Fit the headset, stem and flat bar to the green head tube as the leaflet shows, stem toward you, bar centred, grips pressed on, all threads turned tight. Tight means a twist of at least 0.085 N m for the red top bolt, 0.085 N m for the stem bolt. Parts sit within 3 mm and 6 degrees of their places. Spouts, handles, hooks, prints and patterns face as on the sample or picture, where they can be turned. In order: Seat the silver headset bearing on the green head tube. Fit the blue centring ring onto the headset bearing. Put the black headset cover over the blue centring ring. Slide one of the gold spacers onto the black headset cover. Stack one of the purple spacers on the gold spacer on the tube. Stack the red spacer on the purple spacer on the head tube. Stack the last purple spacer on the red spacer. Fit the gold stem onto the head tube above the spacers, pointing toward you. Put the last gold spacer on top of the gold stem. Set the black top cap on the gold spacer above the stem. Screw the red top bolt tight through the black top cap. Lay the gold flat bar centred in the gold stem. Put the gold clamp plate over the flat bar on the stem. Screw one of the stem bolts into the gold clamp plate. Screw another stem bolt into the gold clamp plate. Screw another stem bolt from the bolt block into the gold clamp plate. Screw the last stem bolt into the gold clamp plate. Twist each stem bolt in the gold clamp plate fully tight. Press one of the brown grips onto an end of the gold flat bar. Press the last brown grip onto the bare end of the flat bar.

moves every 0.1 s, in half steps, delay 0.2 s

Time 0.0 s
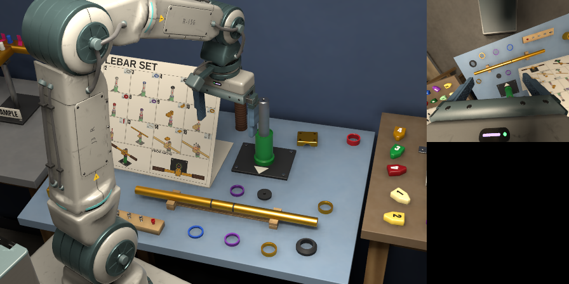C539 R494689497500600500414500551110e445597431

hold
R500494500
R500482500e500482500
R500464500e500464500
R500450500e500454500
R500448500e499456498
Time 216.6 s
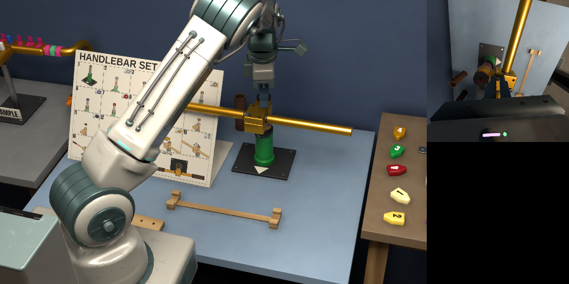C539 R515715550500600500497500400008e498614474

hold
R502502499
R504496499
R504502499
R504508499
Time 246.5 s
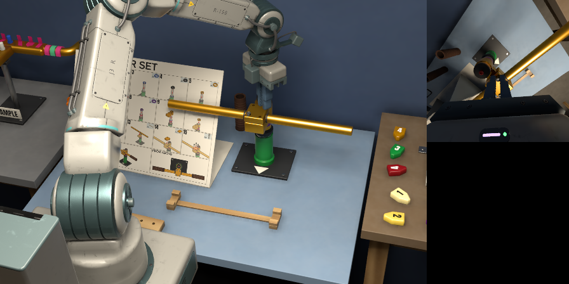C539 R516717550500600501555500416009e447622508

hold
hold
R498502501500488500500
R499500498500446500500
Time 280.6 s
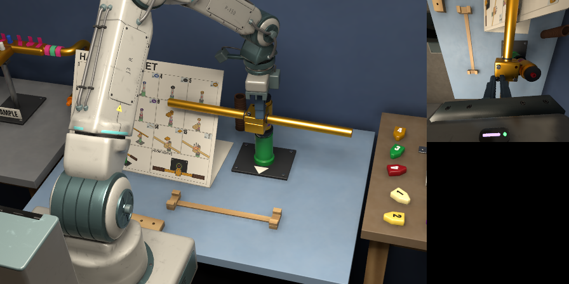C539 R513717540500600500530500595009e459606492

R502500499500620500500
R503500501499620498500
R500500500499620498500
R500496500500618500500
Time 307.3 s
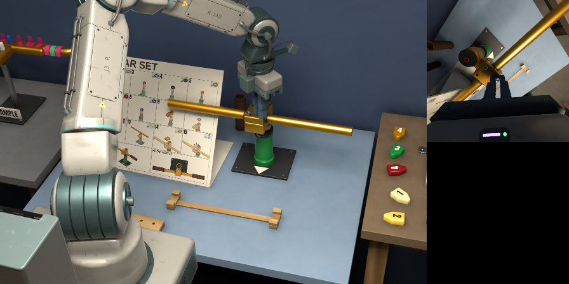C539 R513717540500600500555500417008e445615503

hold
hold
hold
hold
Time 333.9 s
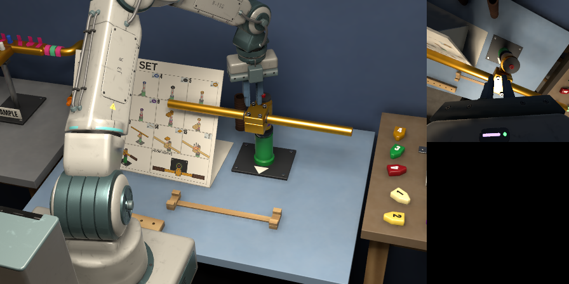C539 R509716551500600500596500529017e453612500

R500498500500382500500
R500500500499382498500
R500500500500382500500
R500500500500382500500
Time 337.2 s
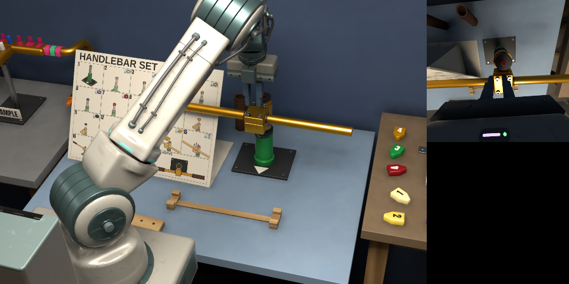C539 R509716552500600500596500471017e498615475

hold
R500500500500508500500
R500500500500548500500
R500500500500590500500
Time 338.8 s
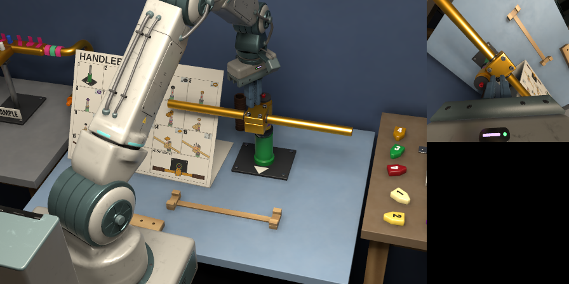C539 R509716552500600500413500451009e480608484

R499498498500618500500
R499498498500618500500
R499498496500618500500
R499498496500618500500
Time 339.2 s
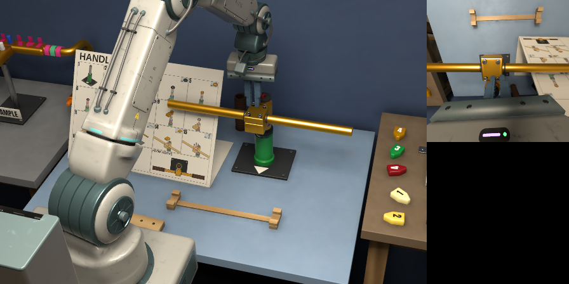C539 R509716552500600501406500533009e473608488

R499498496500618500500
R499498496498620501500
R499498498499620503500
R497498499500618500500
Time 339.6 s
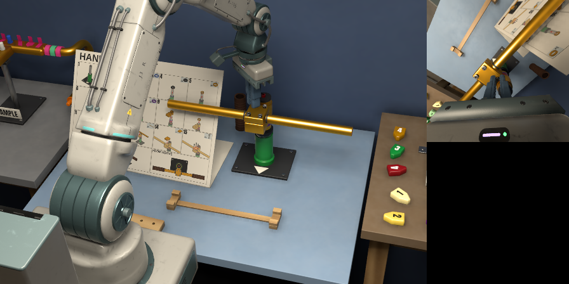C539 R509717552500600501473499596009e465609492

R497498499500618500500
R497498499500618500500
R499498498500618500500
R499498498500620500500
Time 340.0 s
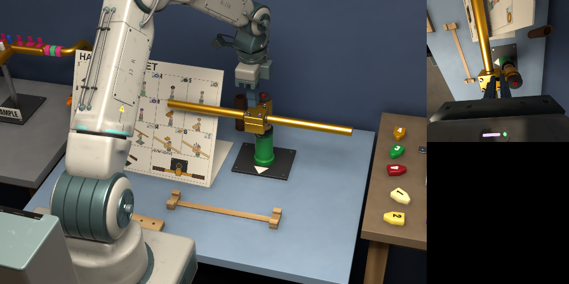C539 R509717552500600500554500584009e458610497

R499498498500620500500
R499498498500618500500
R499498498500618500500
R499498498500618500500
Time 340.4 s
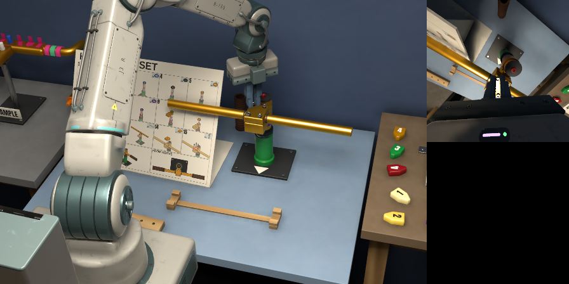C539 R509717552500600500597500525009e453613500

R499498498500618500500
R499498498500612500500
R499498498500572500500
R499498498498528501500
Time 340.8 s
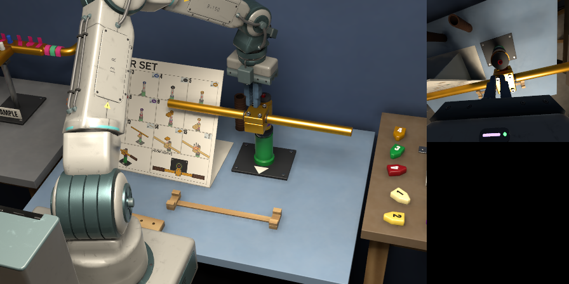C539 R509717552500600500583500444009e447617504

hold
hold
R499498498499500498510
R499498498499500498508
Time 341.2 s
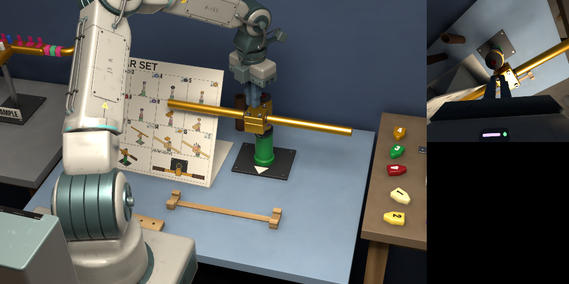C539 R509717552500600500569500427009e445619506

R500498500500500500500
hold
R500500500500492500500
R499498498500452500500
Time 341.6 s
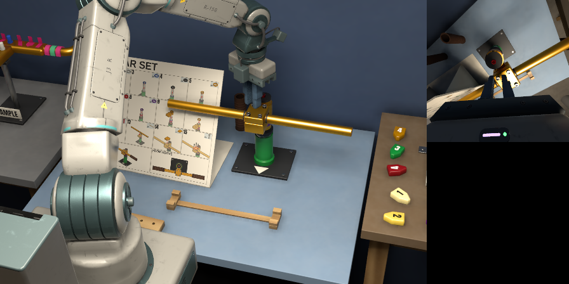C539 R509716552500600500569500427017e445618506

R500498500500410500500
R502498499500386500500
R500496500500382500500
R500496500500382500500
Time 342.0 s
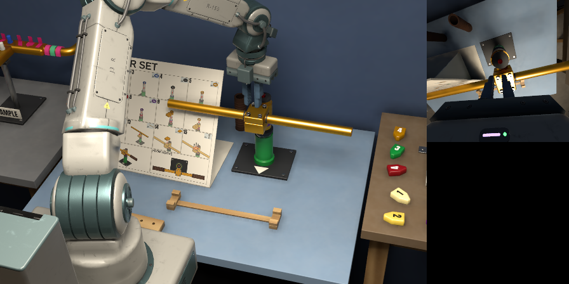C539 R509716551500600500593500462017e447616504

R500498500500382500500
R500500500500380500500
R500500500500380500500
R500500500500382500500
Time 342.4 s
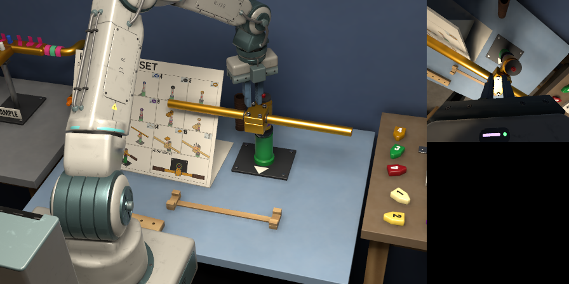C539 R509716551500600500584500554017e455611498

R502500499500382500500
R500500500500382500500
R500500500500380500500
R500500500500380500500
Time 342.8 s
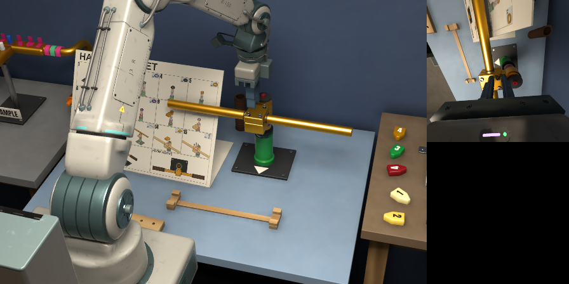C539 R509716551500600500515500599017e462609494

R500500500500382500500
R500500500499382498500
R500500500499382498500
R500500500498382501500
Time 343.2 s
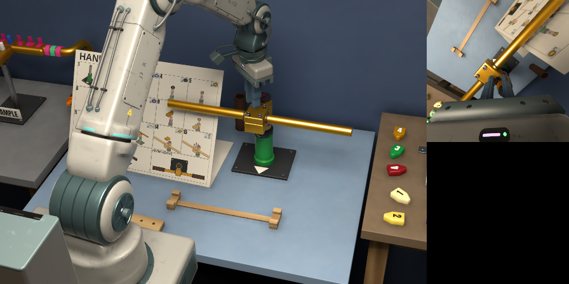C539 R509716552500600500444500583017e467608491

R502500499498382501500
R502500499500380500500
R500500500500380500500
R500498500500382500500
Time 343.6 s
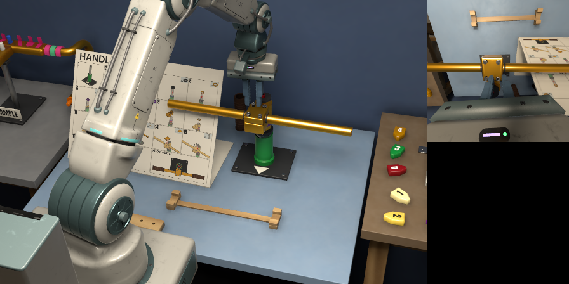C539 R509716552500600500400500502017e475608486

R500500500498382501500
R500500500498382501500
R500502500500382500500
R500500500500382500500
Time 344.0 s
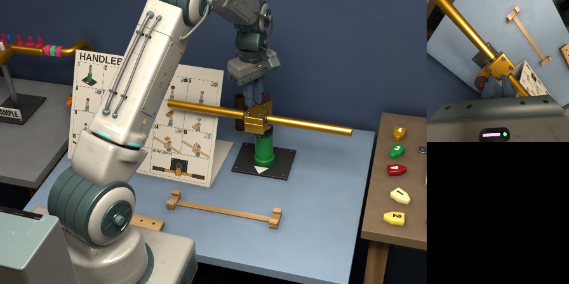C539 R509716552500600499433499426017e482609483

R499500498500380500500
R500500500500380500500
R500502500500382500500
R500502500500382500500
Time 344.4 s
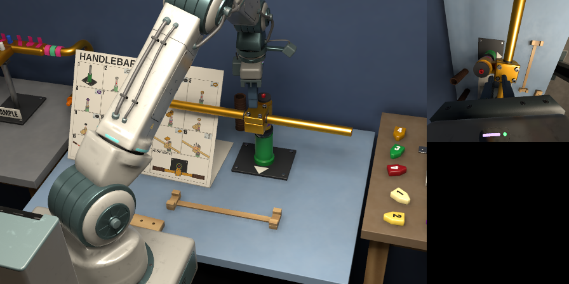C539 R509716552500600500511500401017e489611479

R500502500498382501500
R500504500498380501500
R500504500500388500500
R500502500500428500500
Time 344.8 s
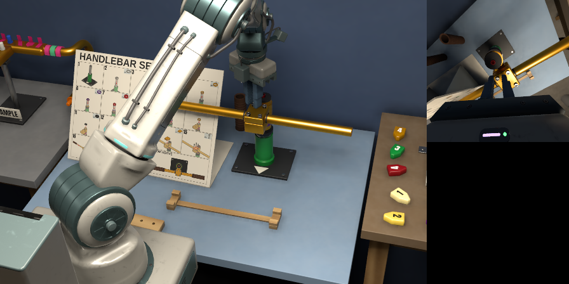C539 R509716552500600500575500434017e494613477

hold
hold
hold
R499500498500500500483
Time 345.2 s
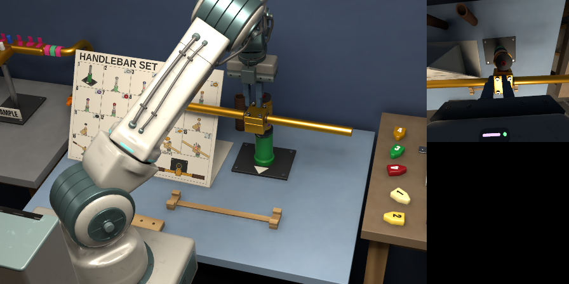C539 R509716552500600500596500472017e498616475

hold
hold
hold
R500500500500508500500
R500500500500548500500
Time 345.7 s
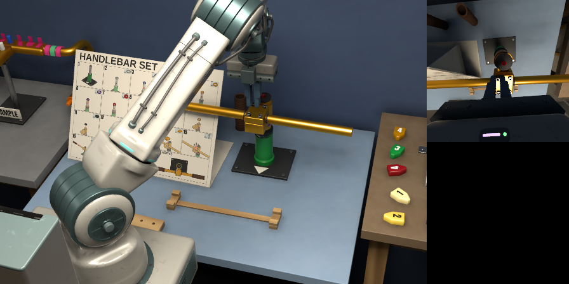C539 R509716552500600500596500472008e498615475

R500500500500590500500
R500500500500614500500
R500500500502618499500
R499500498501620497500
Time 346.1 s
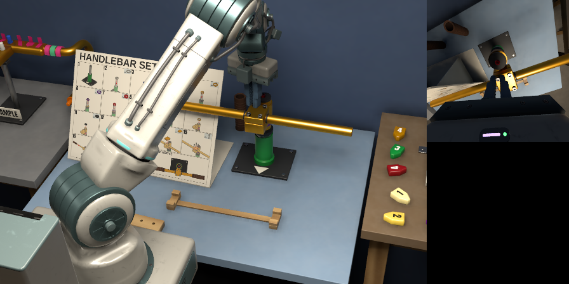C539 R509716552499600500568500427008e494613477

R499498498499618498500
R499498498498618501500
R499498498500618500500
R499498498500620500500
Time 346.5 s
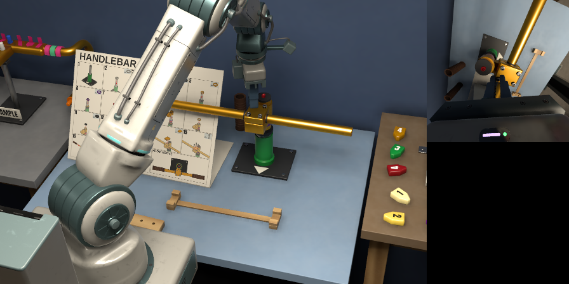C539 R509717552500600500501500400008e488611479

R499498498500620500500
R499498498500618500500
R499498498500618500500
R499498498500618500500
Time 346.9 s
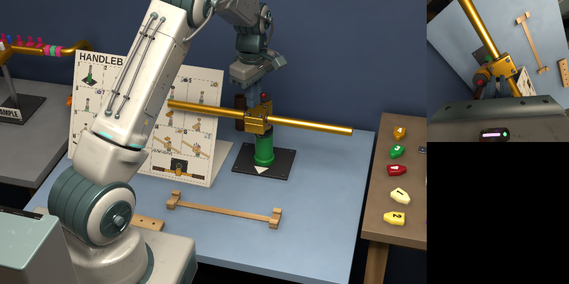C539 R509717552500600501425500434008e482609483

R499498498500618500500
R499498498500620500500
R499498498500620500500
R499498498500618500500
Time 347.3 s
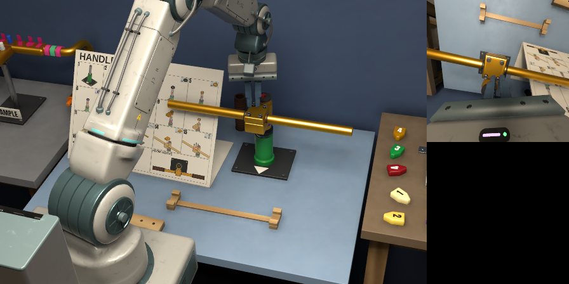C539 R509717552500600500403500523008e473608488

R499498498500618500500
R499498498500618500500
R499498498500618500500
R499498498500620500500
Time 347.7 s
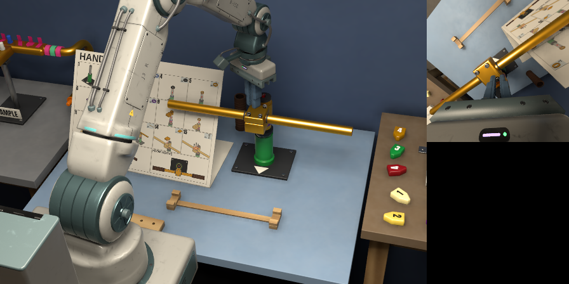C539 R509717552500600500444500583008e468608491

R499498498500620500500
R499498498500618500500
R499498498500618500500
R497498499500618500500
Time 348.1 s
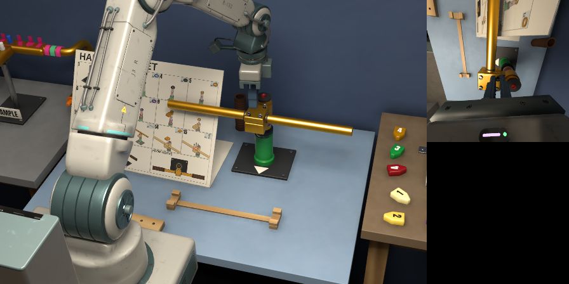C539 R509717552500600500526500597008e462609495

R497498499500618500500
R497498499500618500500
R499498498500620500500
R499498498501620502500
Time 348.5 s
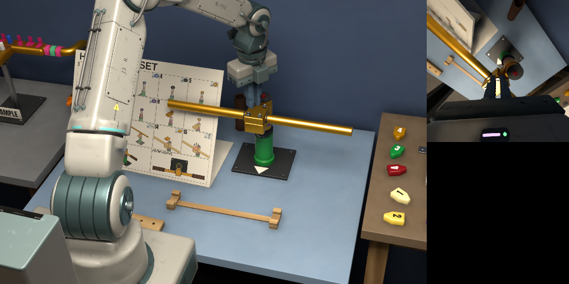C539 R509717552500600500589500545008e455612499

R499498498501620502500
R501498497500620500500
R501498497498612501500
R502498499500572500500
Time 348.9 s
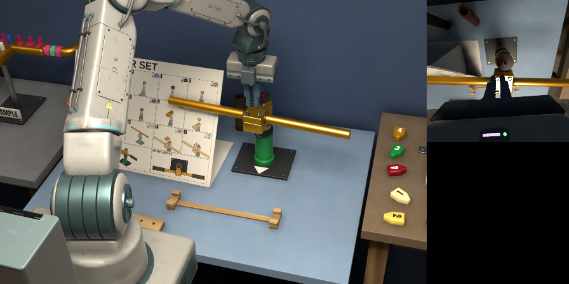C539 R509717552500600500588501453009e447617504

R502498499499530498500
hold
hold
R502500499500500500510
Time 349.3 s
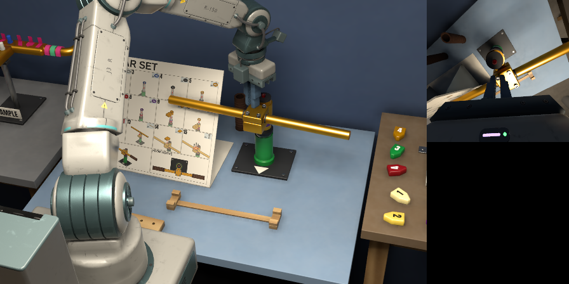C539 R509717552500600500569500427009e445619506

R502500499500500500508
hold
R499500498
hold
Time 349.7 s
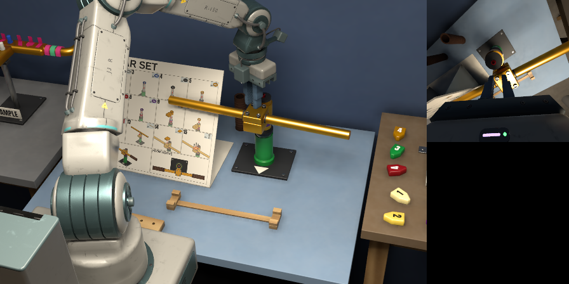C539 R509717552500600500568500427017e445619506

hold
hold
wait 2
R500488500500490500500
R502480499500476500500
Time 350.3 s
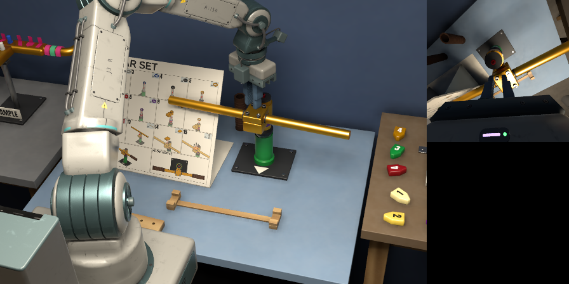C539 R509717551500600500568500427017e445619506

R504482499500446500500
R504494499500418500500
R504500501500398500500
R506500498500392500500
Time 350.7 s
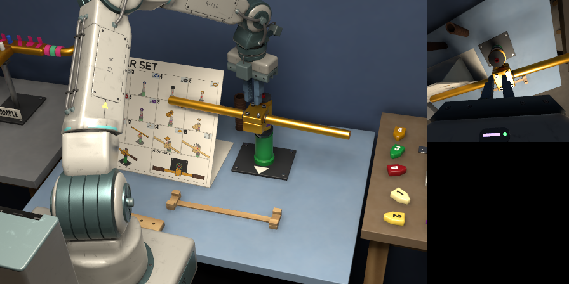C539 R510714551500600500590500456017e447615503

R506498498500390500500
R506500498500388500500
R506500498500388500500
R506500498500388500500
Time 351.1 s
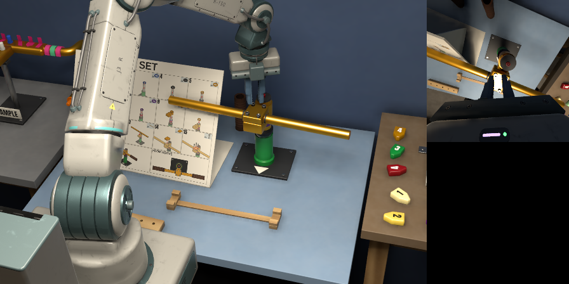C539 R510714551500600500597500522017e452613500

R506498498500388500500
R506498498500388500500
R506500498500388500500
R506500498500390500500
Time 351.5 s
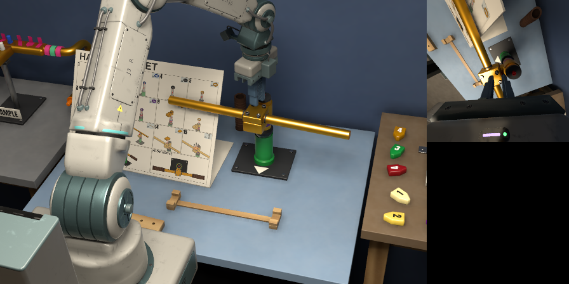C539 R512714551500600500543500590017e461609495

R506500498500390500500
R504500499500388500500
R506500498500388500500
R506500498499388498500
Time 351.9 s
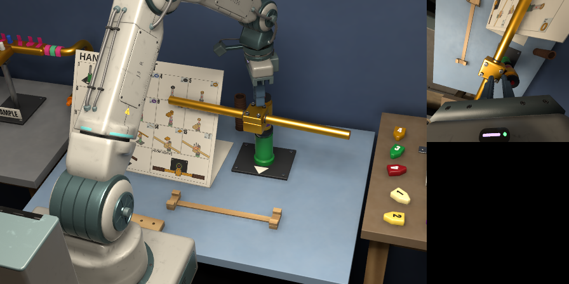C539 R513714550500600500475500597017e466608492

R506500498499388498500
R504500499498388501503
R506500498498390501500
R505500496500390500500
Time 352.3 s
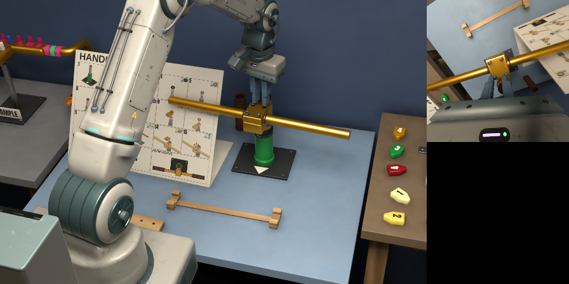C539 R514714550500600500413500549017e472607488

R505500496500394500500
R506500498500402500500
R504502499500422500500
R502500499500446500500
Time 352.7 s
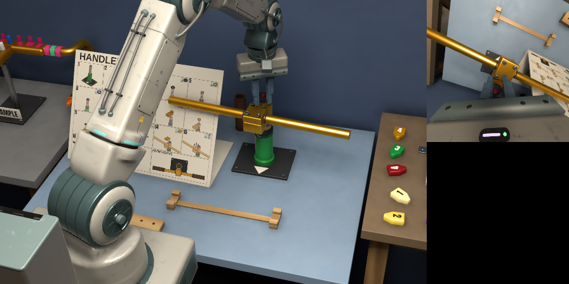C539 R515714550500600500406500467020e480608483

R499500498500472500500
R500500500
hold
hold
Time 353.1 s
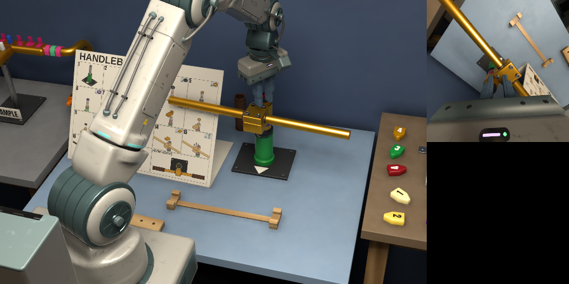C539 R515714549500600500417500444020e482608482

R500506500
R500512500
R500514500
R500512500
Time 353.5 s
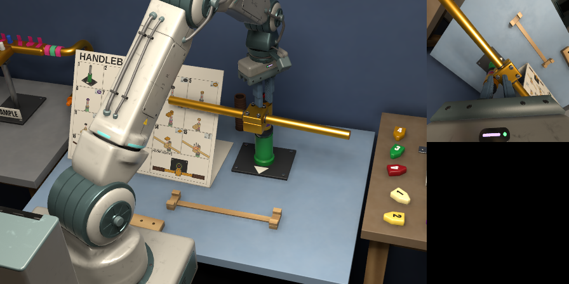C539 R515715549500600500417500444020e482609482

hold
R500502500500500500480
hold
hold
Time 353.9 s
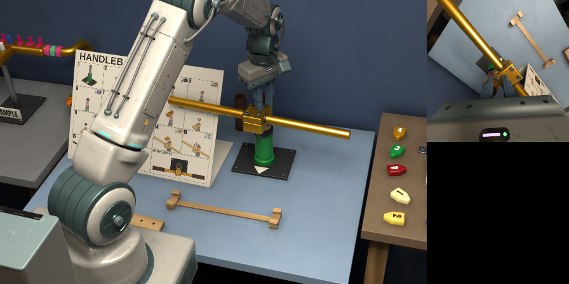C539 R515717549500600500417500444020e482609483

hold
R500500500500508500500
R500500500500550500500
R500500500500596500500
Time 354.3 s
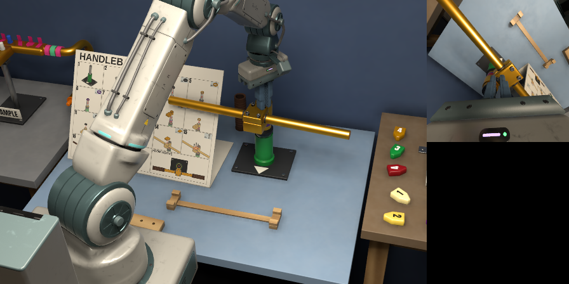C539 R515717549500600500416500446009e482609483

R500500500500620500500
R500500500500624500500
R500500500500624500500
R500500500500626500500
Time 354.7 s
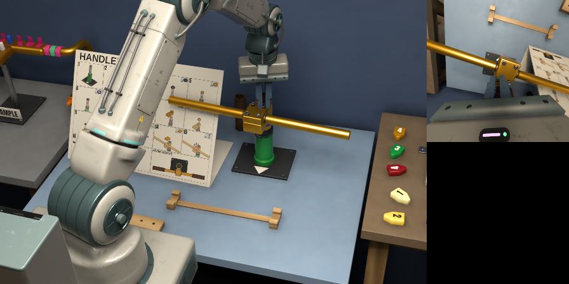C539 R515717549500600500402500518008e476609487

R502500499500626500500
R502500499500616500500
R502500499500574500500
R500500500500530500500
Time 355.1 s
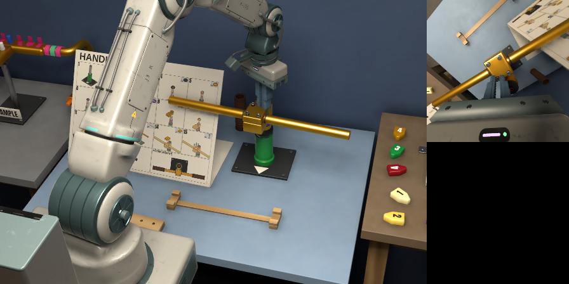C539 R515717549500600500450500587008e470610491

hold
hold
hold
hold
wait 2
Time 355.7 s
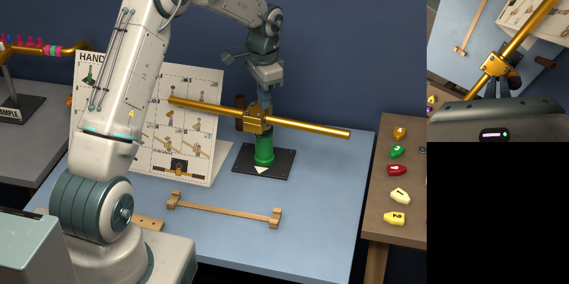C539 R515717549500600500462500593008e469610492

hold
R499500498500502500511
hold
R500500500
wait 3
